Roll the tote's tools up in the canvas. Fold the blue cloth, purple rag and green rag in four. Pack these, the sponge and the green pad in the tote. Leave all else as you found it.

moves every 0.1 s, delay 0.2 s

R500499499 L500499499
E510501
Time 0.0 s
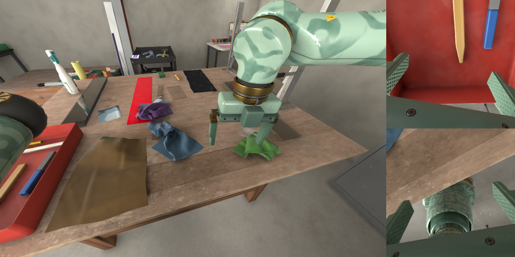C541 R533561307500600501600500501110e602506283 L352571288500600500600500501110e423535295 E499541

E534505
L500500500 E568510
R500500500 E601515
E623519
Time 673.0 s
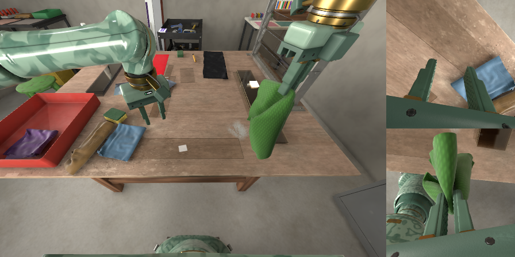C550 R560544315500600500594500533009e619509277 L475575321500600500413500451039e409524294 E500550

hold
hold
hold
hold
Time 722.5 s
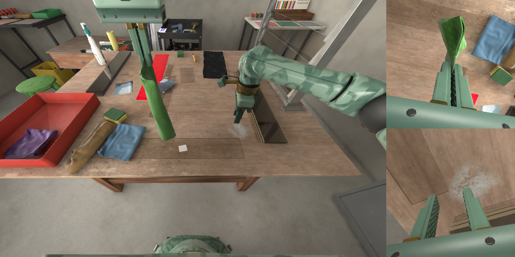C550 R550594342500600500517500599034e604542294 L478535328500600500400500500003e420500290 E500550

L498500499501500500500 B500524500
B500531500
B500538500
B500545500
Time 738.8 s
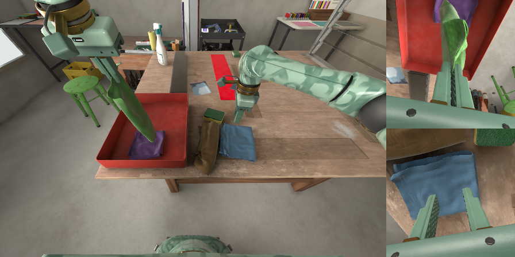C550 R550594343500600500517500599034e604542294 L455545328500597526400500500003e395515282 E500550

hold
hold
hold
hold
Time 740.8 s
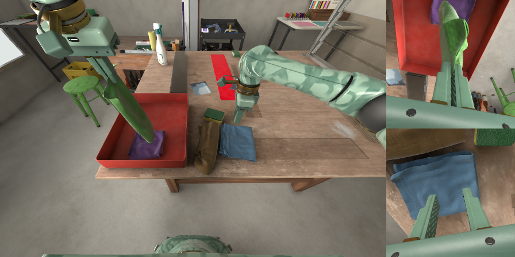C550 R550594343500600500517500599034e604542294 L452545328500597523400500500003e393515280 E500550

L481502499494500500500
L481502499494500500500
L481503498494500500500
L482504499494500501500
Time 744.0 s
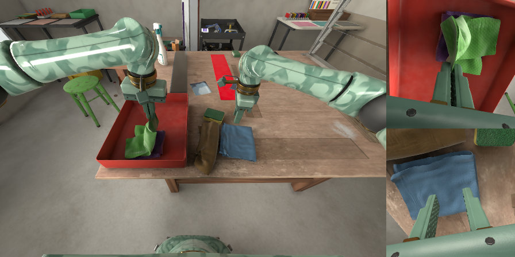C550 R550594343500600500517500599034e604542294 L470579328490599500401490499003e411529296 E500550

L510511500500500498500
L507508500
L504504499
hold
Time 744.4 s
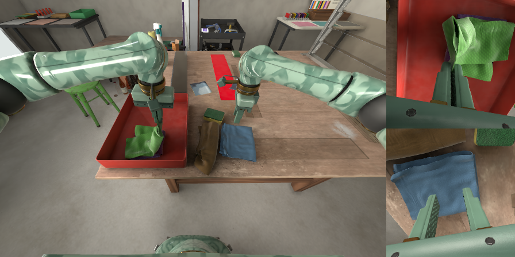C550 R550594343500600500517500599034e603542294 L475585328493600500400493499003e414534297 E500550

hold
hold
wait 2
L497501499500500499500
L494502498500500498500
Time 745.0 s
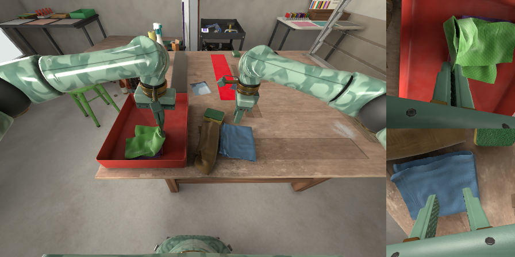C550 R550594343500600500517500599034e604542294 L476586328493600500400493499003e415534298 E500550

L490504498500501496500
L487505498500501495500
L486506498500500495500
L485506498500500495500
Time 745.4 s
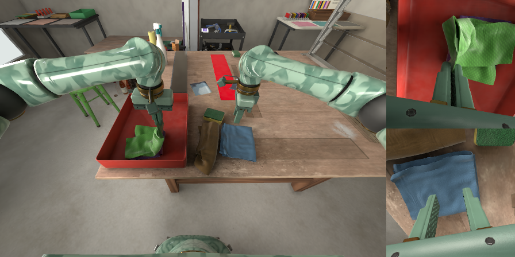C550 R550594343500600500517500599034e603542294 L474587327496600500400496500003e411536296 E500550

L486505498500500495500
L486506498500500495500
L486507498500500495500
L486508498500500496500
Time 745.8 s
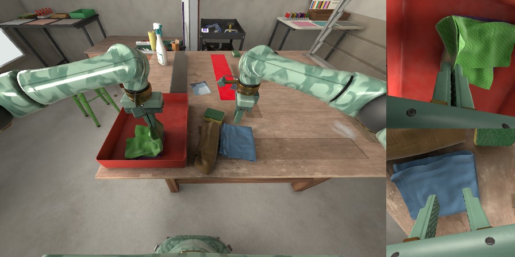C550 R550594343500600500517500599034e604542294 L467590327504600500400504500003e402541290 E500550

L487508497500500496500
L487508497500500496500
L487509498500500496500
L487509498500500496500
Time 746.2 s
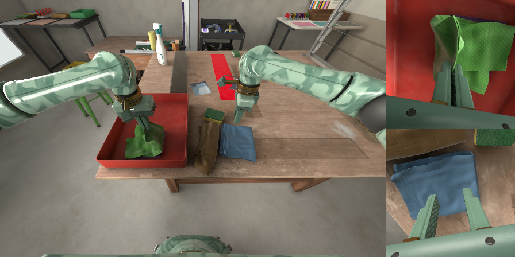C550 R550594343500600500517500599034e604542294 L462593326509600500400509500003e397544287 E500550

L488509498500500496500
L488509497500500496500
L488509497500500496500
L488510498501500496500
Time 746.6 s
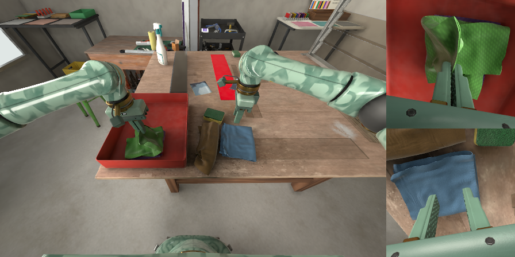C550 R550594343500600500517500599034e604542294 L456597325516599500401516500003e391548280 E500550

L489511498500500497500
L490512498500500497500e491503489
L491512498500500497500
L491513497500500497500
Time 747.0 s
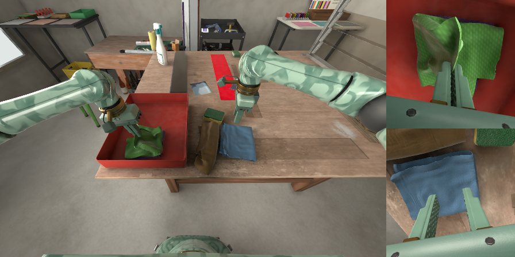C550 R550594343500600500517500599034e604542294 L452601325520598500402520500003e387551276 E500550

L492513497500500498500
L492513498501500498500
L493514498500500498500
L492514498500500498500
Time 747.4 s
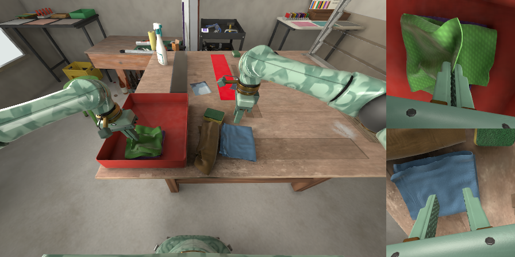C550 R550594343500600500517500599034e604542294 L448607324524597500403524500003e385552272 E500550

L493511499500500498500
L495507499
L498503499500500499500
hold
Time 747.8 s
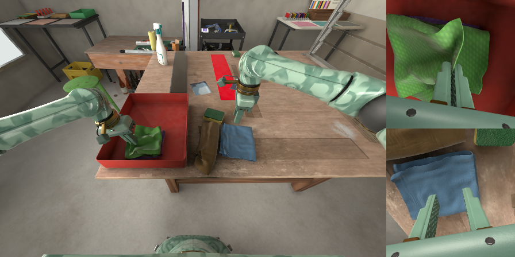C550 R550594343500600500517500599034e604542294 L445613323527596500404527500003e383555269 E500550

hold
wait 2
L500501499
L500502499
L500503500
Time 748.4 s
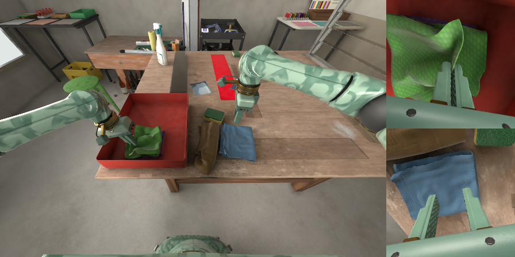C550 R550594343500600500517500599034e604542294 L445614323528596500404528500003e383555268 E500550

L500503500
L500503500
L500503499
L500503499
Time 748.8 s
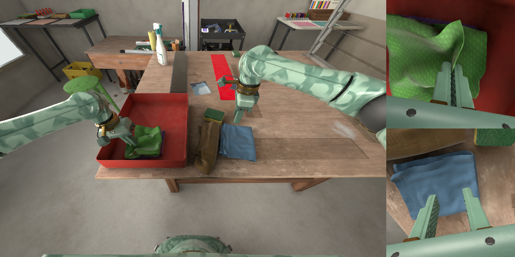C550 R550594343500600500517500599034e604542294 L445615323528596500404528500003e383556268 E500550

L500503499
L500503500
L501503500
L501503499
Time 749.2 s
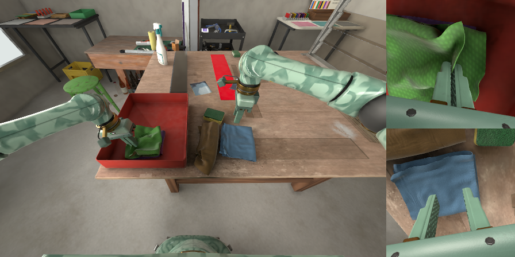C550 R550594343500600500517500599034e604542294 L445616323528596500404528500003e383556268 E500550

L500503499
L500503500
L500503500
L500503500
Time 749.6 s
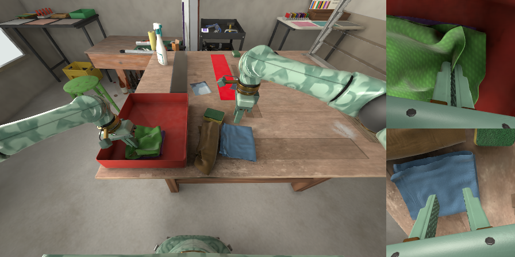C550 R550594343500600500517500599034e604542294 L445618323528596500404528500003e383557268 E500550

L500503499
L500503499
L500503499
L500499500
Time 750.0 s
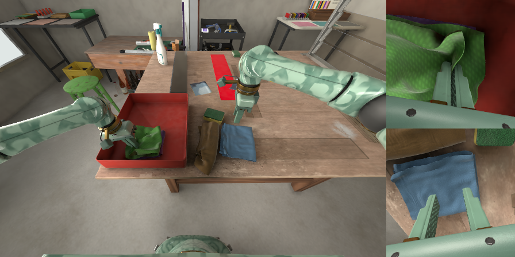C550 R550594343500600500517500599034e604542294 L445619323528596500404528500003e383558268 E500550

hold
L500499499
hold
hold
hold
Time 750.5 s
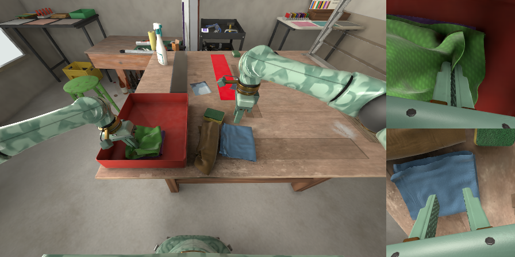C550 R550594343500600500517500599034e604542294 L445619323528596500404528500003e383558268 E500550

L500500501
L500500502
L500500504
L499500505
L499499506
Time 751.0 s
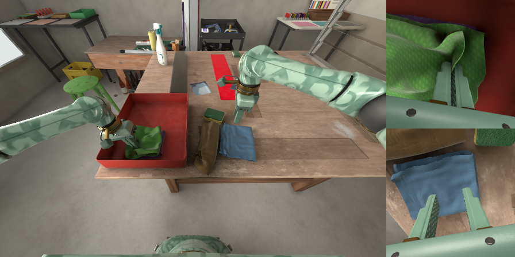C550 R550594343500600500517500599034e604542294 L445619324528596500404528500003e384558269 E500550

L499499506
L500500506
L500500506
L499499506
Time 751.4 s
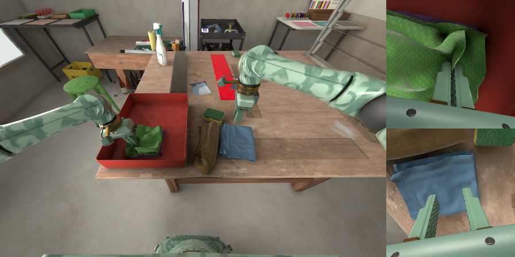C550 R550594343500600500517500599034e604542294 L444619326528596500404528500003e385558270 E500550

L499499506
L499500506
L500500505
L500500504
